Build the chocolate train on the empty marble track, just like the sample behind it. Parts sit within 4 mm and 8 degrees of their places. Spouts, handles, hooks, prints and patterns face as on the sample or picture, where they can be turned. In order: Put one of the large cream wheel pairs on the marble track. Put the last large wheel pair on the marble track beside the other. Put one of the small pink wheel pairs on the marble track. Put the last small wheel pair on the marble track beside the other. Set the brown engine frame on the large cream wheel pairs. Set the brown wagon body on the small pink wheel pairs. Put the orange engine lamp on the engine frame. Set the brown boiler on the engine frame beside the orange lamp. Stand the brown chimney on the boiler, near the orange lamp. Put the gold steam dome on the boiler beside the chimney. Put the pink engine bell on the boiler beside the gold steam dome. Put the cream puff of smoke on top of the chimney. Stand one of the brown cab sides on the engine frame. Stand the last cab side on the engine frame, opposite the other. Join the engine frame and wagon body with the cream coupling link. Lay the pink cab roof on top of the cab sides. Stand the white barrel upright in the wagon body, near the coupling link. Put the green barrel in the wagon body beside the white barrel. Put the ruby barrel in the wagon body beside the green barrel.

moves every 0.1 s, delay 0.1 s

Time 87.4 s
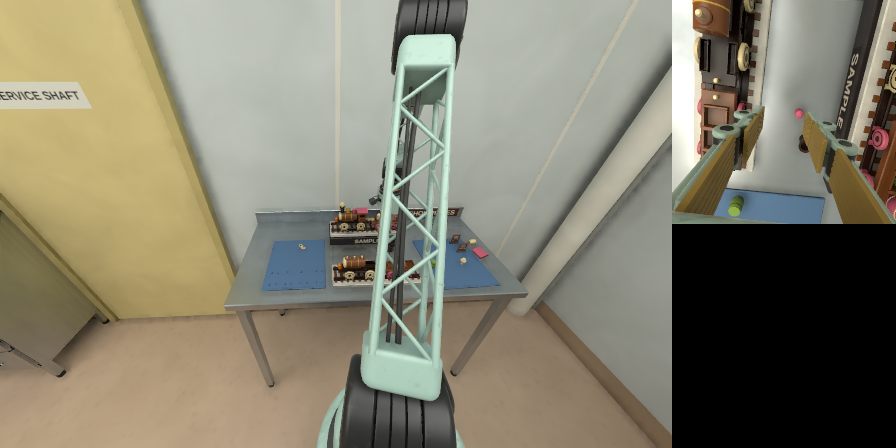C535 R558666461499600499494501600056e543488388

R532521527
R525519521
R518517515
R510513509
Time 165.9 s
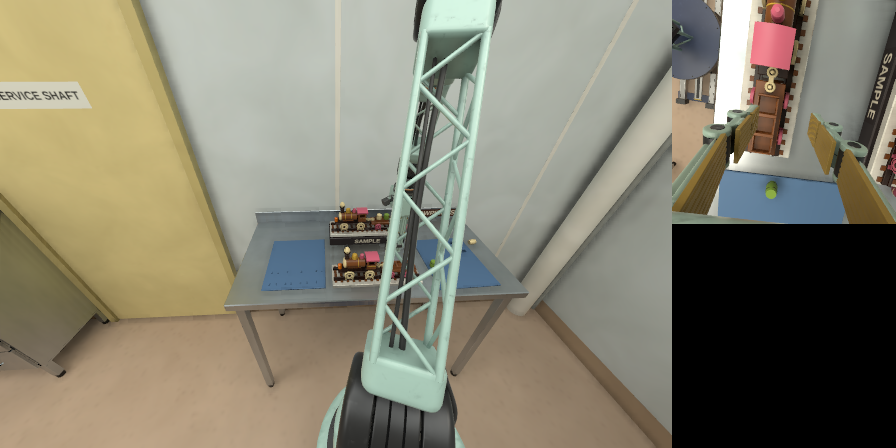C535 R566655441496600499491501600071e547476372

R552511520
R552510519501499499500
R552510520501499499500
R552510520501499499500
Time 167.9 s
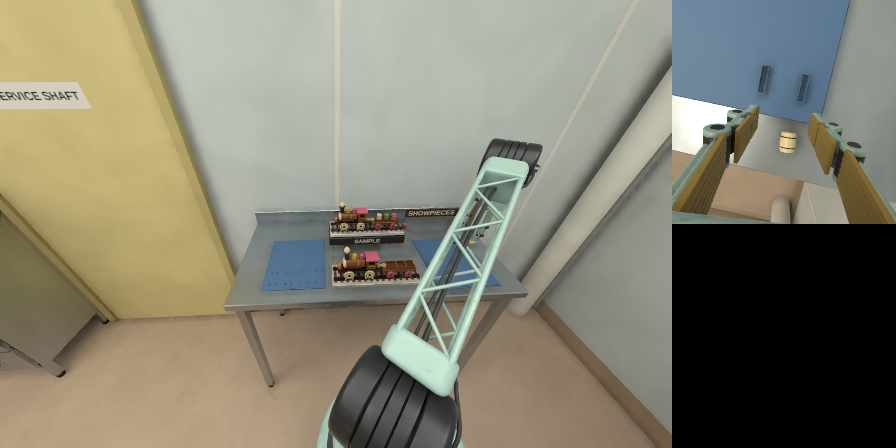C535 R677675484487599497484501599071e617554398

R528512512
R521512510501499499500
R516510507
R510511505
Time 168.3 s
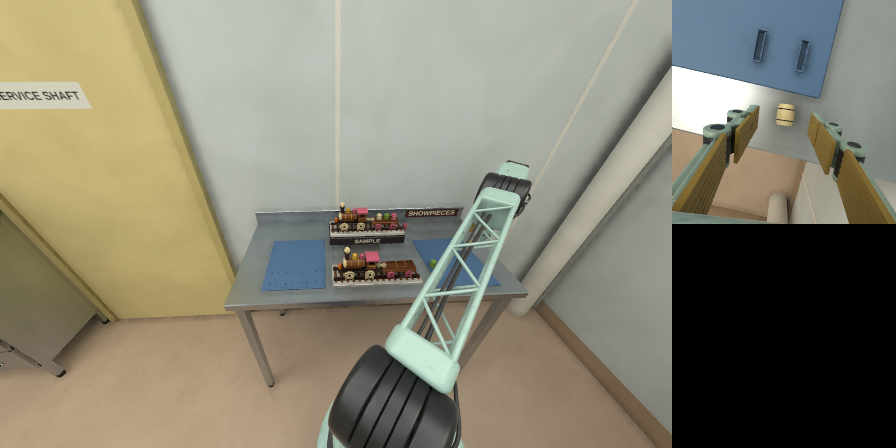C535 R689679489487599497482500598071e624579401

R504508503
hold
hold
hold
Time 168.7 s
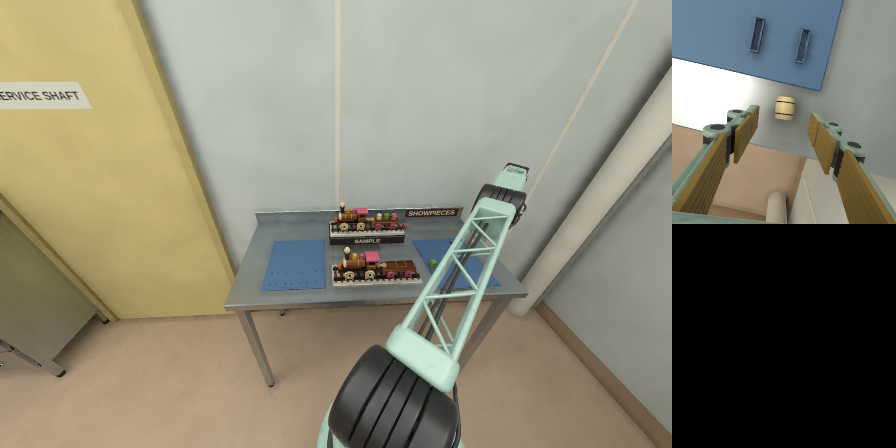C535 R690682489487599498483500598071e625588401

hold
R500500500
R500503500500500500473
R501509500
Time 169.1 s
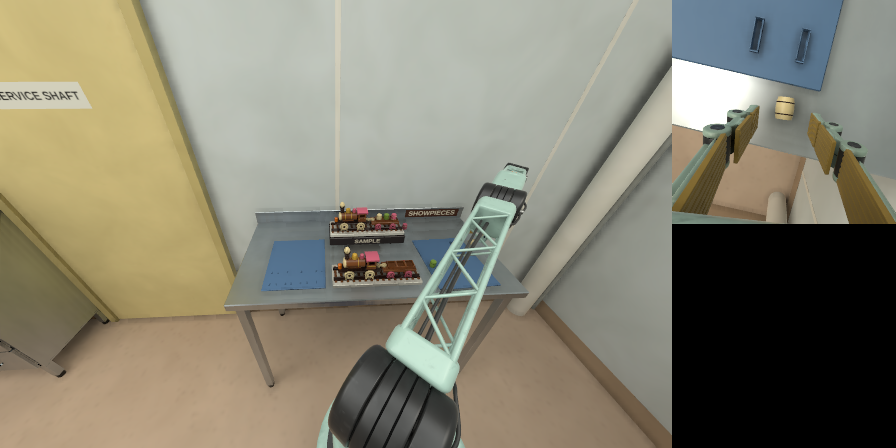C535 R690682489487599498483500598071e625587401

R501515500
R500518500
R500515500
R500511501
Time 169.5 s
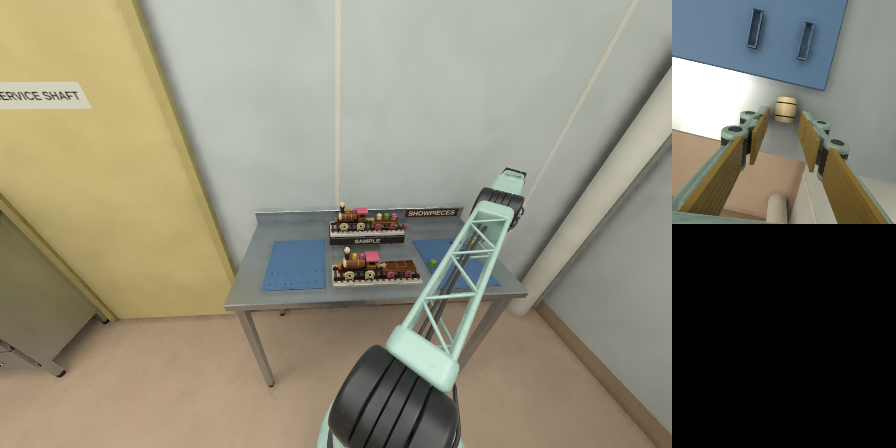C535 R690689489487599498483500598044e626592401

R500505500
R500502500
hold
hold
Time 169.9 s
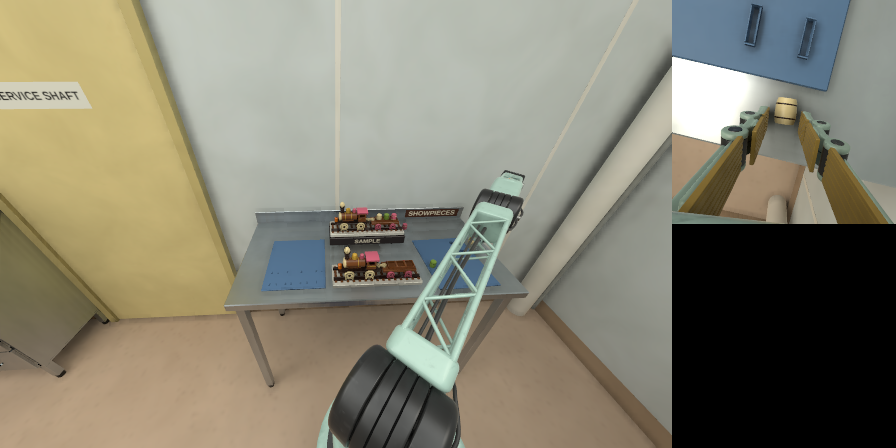C535 R690691489487599498483500598044e626593402

hold
R500500500500500500479
hold
hold
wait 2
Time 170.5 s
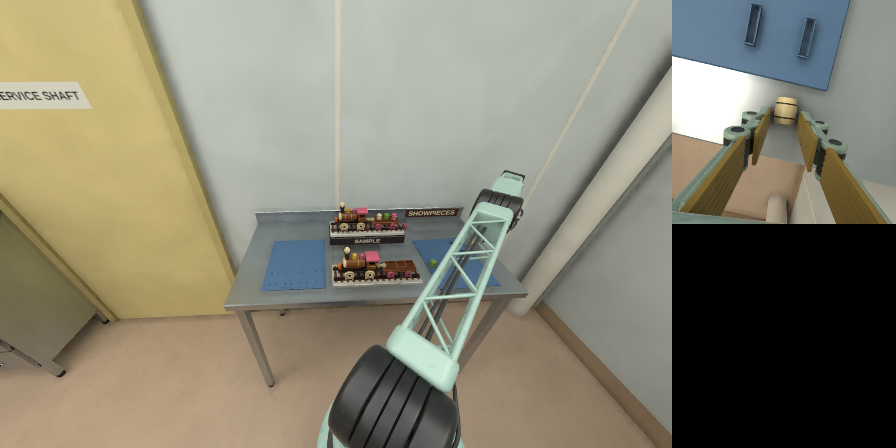C535 R690691489487599498483500598033e626593402

hold
hold
R500500500500500500492
hold
hold
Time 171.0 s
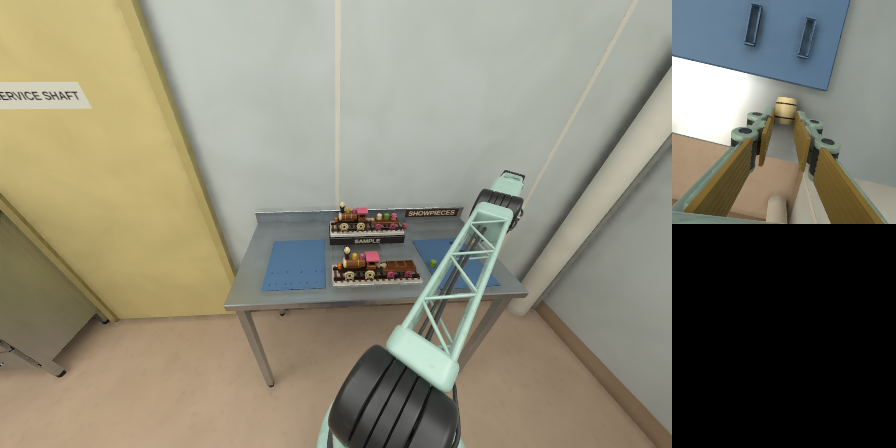C535 R690691489487599498483500598027e626593402

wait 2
R500493500
R500486500500501500500
R496483498500505498500
R493485497500508497500
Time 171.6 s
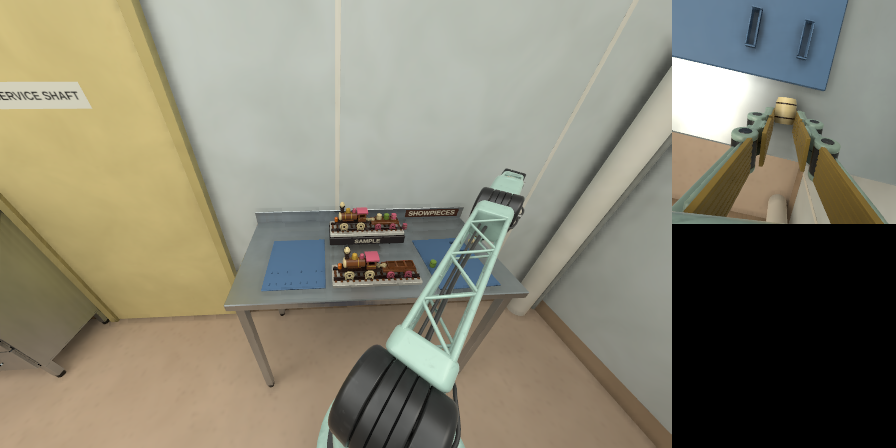C535 R690688489487599498483500599027e626591401

R491484495500508497500
R491485495500509496500
R486486493500513495500
R480486491500518494500
